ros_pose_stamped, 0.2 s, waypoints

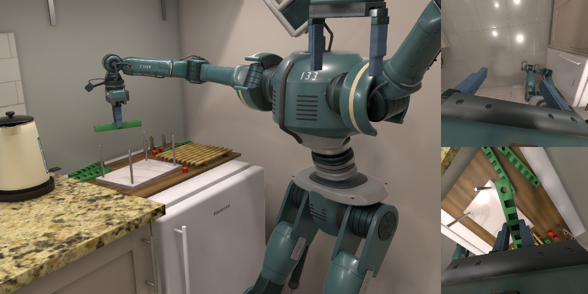R 381 -612 190, 0 0 -100, -14 -99 0, 21. L 389 412 454, 0 0 -100, 0 -100 0, 110. Base. Camera 960 920 535, -53 -81 -27, -83 56 -4
right_pose: {position: {x: 0.3812, y: -0.6121, z: 0.1903}, orientation: {x: 0.998, y: -0.070, z: 0.000, w: 0.002}}
right_gripper: {position: 0.0211}
left_pose: {position: {x: 0.3888, y: 0.4120, z: 0.4536}, orientation: {x: -1.000, y: 0.000, z: 0.000, w: 0.000}}
left_gripper: {position: 0.1100}
base: {forward: 0.0000, left: 0.0000, turn_left: 0.000}

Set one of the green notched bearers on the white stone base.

right_pose: {position: {x: 0.3926, y: -0.5927, z: 0.1983}, orientation: {x: 0.988, y: -0.156, z: 0.000, w: 0.002}}
right_gripper: {position: 0.0142}
left_pose: {position: {x: 0.3885, y: 0.4121, z: 0.4539}, orientation: {x: -1.000, y: 0.000, z: 0.000, w: 0.000}}
base: {forward: 0.0002, left: 0.0000, turn_left: 0.001}
